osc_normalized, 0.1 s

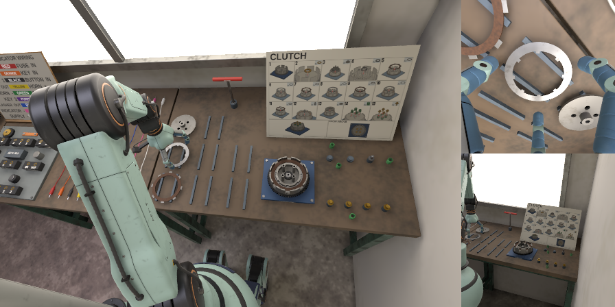R 414 213 41, 0 0 -100, 97 24 0, 113, tips 0 -65 147, 56 33 147, -56 33 147. Base. Camera 21 -212 810, 45 23 -87, 15 -97 -18

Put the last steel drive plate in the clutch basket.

[0.002, 0.000, -0.047, 0.000, 0.000, 0.000, -0.60, 0.000, 0.000, 0.000, 0.000, 0.000, 0.000, 0.000, 0.000, 0.000, 0.000, 0.000, 0.000]
